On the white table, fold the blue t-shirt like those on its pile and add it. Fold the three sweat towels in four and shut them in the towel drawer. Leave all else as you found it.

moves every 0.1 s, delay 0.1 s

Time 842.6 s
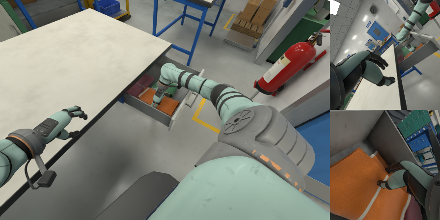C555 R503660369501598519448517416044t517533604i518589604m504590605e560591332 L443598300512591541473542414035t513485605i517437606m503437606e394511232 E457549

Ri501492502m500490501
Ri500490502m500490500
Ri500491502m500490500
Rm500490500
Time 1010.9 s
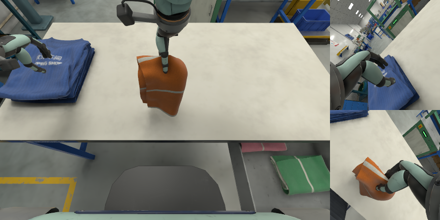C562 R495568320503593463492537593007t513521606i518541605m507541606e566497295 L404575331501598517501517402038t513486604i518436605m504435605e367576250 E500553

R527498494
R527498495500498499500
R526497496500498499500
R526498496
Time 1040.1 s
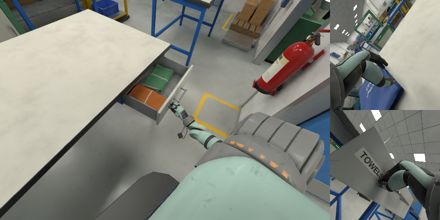C555 R520655363445550567468413538000t511532604i518537604m503540604e581615272 L363577244488598513567517428038t513486604i518436605m504435605e389578159 E457549

R484498508
R483498508t501504499
R483499508
R483499509i501505501
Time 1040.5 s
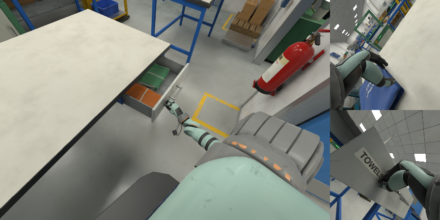C555 R513655367445550567468413539000t511532604i518537604m503540604e576617276 L363577244488598513567517428038t513486604i518436605m504435605e389578159 E457549

R483499509
R483499508t501503498
R484498508
R484498508
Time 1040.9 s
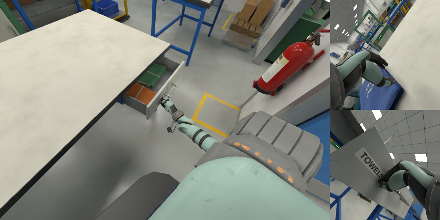C555 R506655371445550567468413538000t511532604i518537604m503540604e572619279 L363577244488598513567517428038t513486604i518436605m504435605e389578159 E457549

R483498509
R483499509
R484499508t501504499
R484499508
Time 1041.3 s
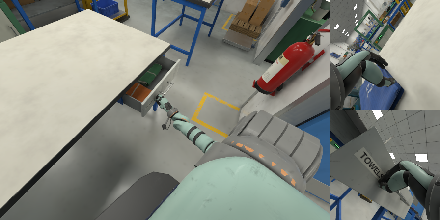C555 R499655374445550567468413538000t511531603i518537604m503540604e566621283 L363577243488598513567517428038t513486604i518436605m504435605e389578159 E457549

R483499509i502506501
R483499509
R483499509
R483498508
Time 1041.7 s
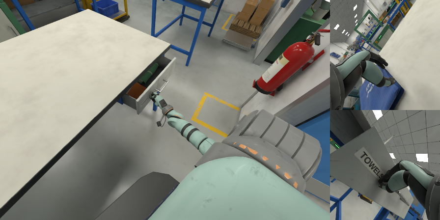C555 R492655378445550567468413538000t511531603i518537604m503540604e561622287 L363577243488598513567517428038t513486604i518436605m504435605e389578159 E457549

R484498508
R484498508t500503499i501506501
R483499508
R483499509
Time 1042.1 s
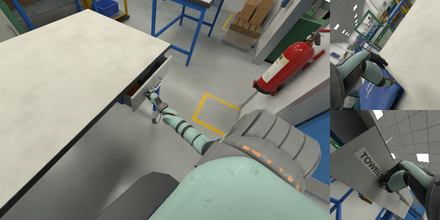C555 R486655382445550567468413538000t510531603i518537603m503540604e555622291 L363577243488598513567517428038t513486604i518436605m504435605e389578159 E457549

R483498509
R484498508
R485499508
R487499507
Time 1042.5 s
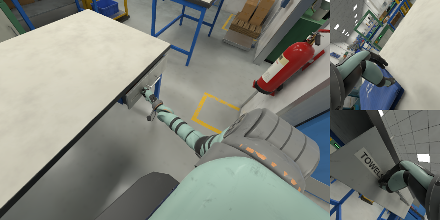C555 R479655385445550567468413538000t510531603i518537603m503540604e549622295 L363577243489598513567517428038t513486604i518436605m504435605e389578159 E457549

R490498505
R493498503
hold
hold
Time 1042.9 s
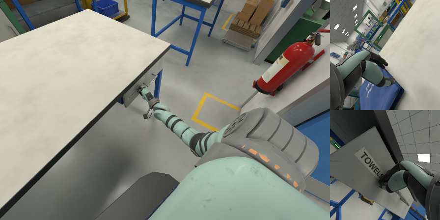C555 R474655388445550567468413538000t510531603i518537604m503540604e545621297 L363577243489598513567517428038t513486604i518436605m504435605e390578159 E457549

R498498501
R497498502
R496499502
R496499502
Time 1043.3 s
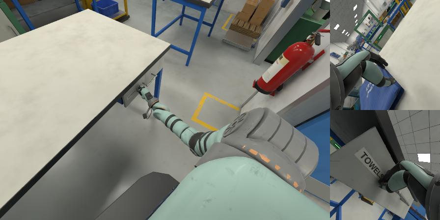C555 R474655388445550567468414538000t510531603i518537603m503540604e544621298 L363577243488598513567517428038t513486604i518436605m504435605e389578159 E457549

hold
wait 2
R499498500
R498498501
hold
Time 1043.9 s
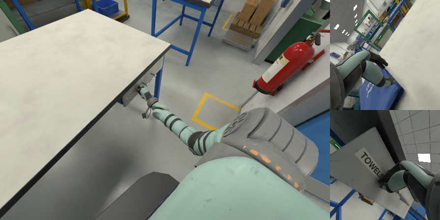C555 R473655389445550567468414538000t510531603i518537604m503540604e543621299 L363577243489598513567517428038t513486604i518436605m504435605e389578159 E457549

R498499501i502506501
R498499501
hold
hold
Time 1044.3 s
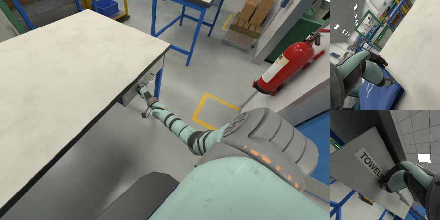C555 R472655389445550567468413538000t510531603i518536603m503540604e542621299 L363577243488598513567518428038t513486604i518436605m504435605e389578159 E457549

R498499501
R497499501
R496499501
hold
Ri502508502
Ri502508502
Ri502508502
Rt501503499i502508502
Rt501502500i503509503m500501501 Lt500503500i500496500m500497500
R499500499t500491502i504518505m499511503 L501499499t500509500i500491500m500491500
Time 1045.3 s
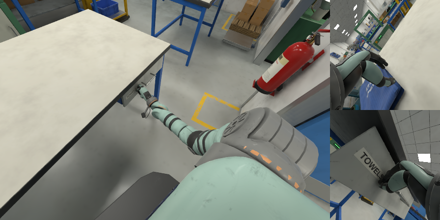C555 R472655389445550567468413538000t509531603i518535603m503540604e542621299 L363577244488598513567518428038t513486604i518436605m504435605e389578159 E457549

R503500497t500470503i505539506m498533505 L502499498t500514500i500486500m500486500
R507499494t499460499i503551502m500544501 L504498497t500516500i500483500m500483500
R510496492t502466497i503551499 L505497495t500515500i500486500m500483500
R511495491t502480495i499548492m501528496 L505497494t500512499m500488500
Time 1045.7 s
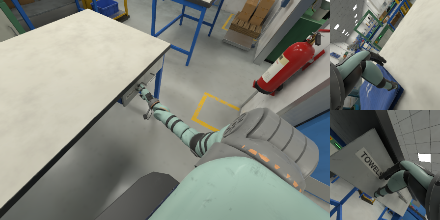C555 R475656387445551567467414539051t509501606i520557608m502571608e545621297 L364577242488598513567517428069t513501604i518419606m504420605e390578158 E457549

R511497491i498539488m502517495 L505498495500499500500i500495499
R513498489t502497499i497526487m501506498 L505498495i500497499
R516498488i499503498m501500500 L506497495
R516497488i501494503 L507497494
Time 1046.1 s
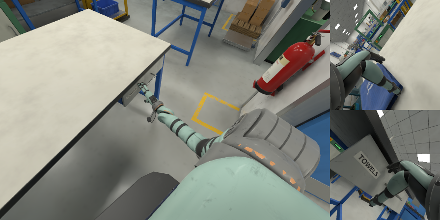C555 R481655382445550567468414539081t511488602i517600599m504592604e551622292 L366577240488598513568518428081t512510603i518412604m504411605e391577155 E457549

R515497488499500500500i501491505m500498501 L507497494
R513497488 L507497495500500501500
R512496488499499499500t500501500i500497501 L506498495
R513495488498499499500t501501501 L506498494
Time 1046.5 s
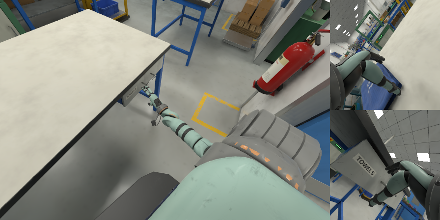C555 R487654377446552566467414540081t512488603i518590604m504590605e557623286 L369576238487598513568518429081t512510603i518411604m504411605e392577153 E457549

R513494488498500499500 L506497494
R512493487499500499500 L506498495
R512492487499499499500 L506498495
R512491487498499498500 L506497494501500501500
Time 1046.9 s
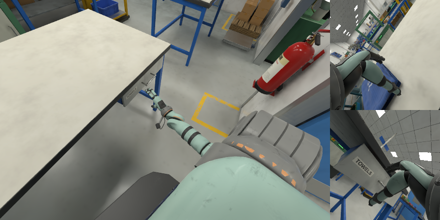C555 R492652371446555564465416542081t513489603i518589604m504590605e564622280 L371576236487598513567518428081t512510603i518411604m504411605e393577151 E457549

R511490487 L506497494
R510489487499499499500 L507498495e503503498
R510489487498499499500 L506498495e503503498
R510489487498500499500 L506498495
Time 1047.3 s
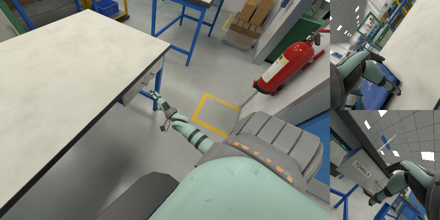C555 R497647365447558562462419544081t513489603i518589604m504590605e572619274 L373575233487598514567520429081t512510603i518411604m504411605e396578149 E457549

R510488487499500499500 L506498494
R510487486499499499500 L506498494
R509486486498499499500 L506498494501500501500
R508485486498499499500 L505497494501499501500e506483482
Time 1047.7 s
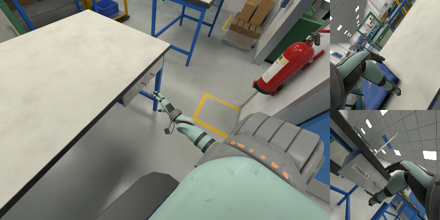C555 R501643360448561560460421546081t513489603i518589604m504590605e577617269 L375575231486598514567520429081t512510603i518411604m504411605e397578147 E457549

R508485486499499499500 L505498493e508458470
R507486487499500499500 L504497491500499500500e514440464
R506487489499500499500e503496493 L505497495500500500500e515431471
R505490491499499499500e507495493 L506498499500501500500e512443483
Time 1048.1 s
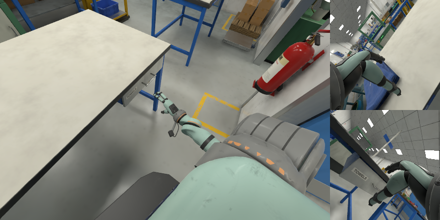C555 R504636353449563558458423548081t513489603i518589604m504590605e583613263 L377575228485598515568521430081t512510603i518411604m504411605e403554133 E457549

R504493494e507496496 L505500501e509463492
R502495497e503497498 L503499501501501500500e505482496
Re501499499
L500498499
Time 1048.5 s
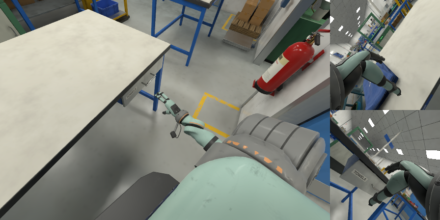C555 R505635351449564557457423548081t513489603i518589604m504590605e584612261 L378575229486598515567521429081t512510603i518411604m504411605e405544131 E457549

hold
hold
hold
hold
R501499500
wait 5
E502500
E517499
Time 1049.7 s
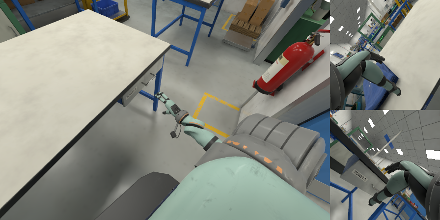C555 R505635351449564557457423548081t513489603i518589604m504590605e584612262 L378575229486598516567521429081t512510603i518411604m504411605e405545131 E457549

E544498
E577496
E607495
E628494
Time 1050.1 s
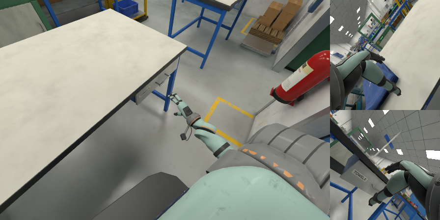C556 R523635348459564565465423554081t513489603i518589604m504590605e588612247 L379574247488598518555521419081t512510603i518411604m504411605e390544146 E466548

E635493
E628493
E608494
E577496
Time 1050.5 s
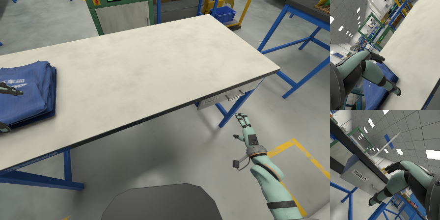C556 R580634314500564577499423564081t513489603i518589604m504590605e581611194 L404574306500598521503521402081t512510603i518411604m504411605e360544215 E499547

E543498
hold
hold
hold
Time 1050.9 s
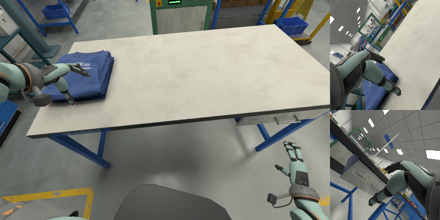C555 R598634289520564574516423562081t513489603i518589604m504590605e568611173 L426574326505598521478521405081t512510603i518411604m504411605e360544250 E514546

hold
hold
hold
hold
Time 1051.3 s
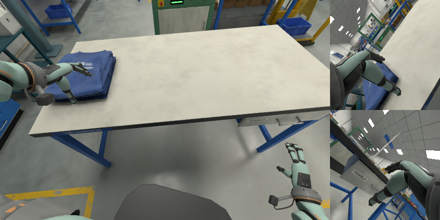C555 R599634289520564574516423562081t513489603i518589604m504590605e567611173 L426574327505598520478521405081t512510603i518411604m504411605e360544251 E514546

hold
hold
hold
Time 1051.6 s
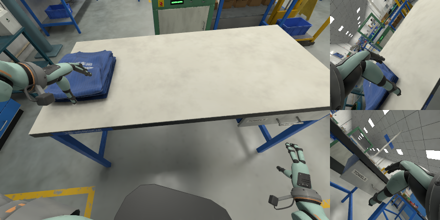C555 R599634289520564574516423562081t513489603i518589604m504590605e567611173 L426574327505598520478521405081t512510603i518411604m504411605e360544251 E514546

hold
hold
hold
hold
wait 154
done
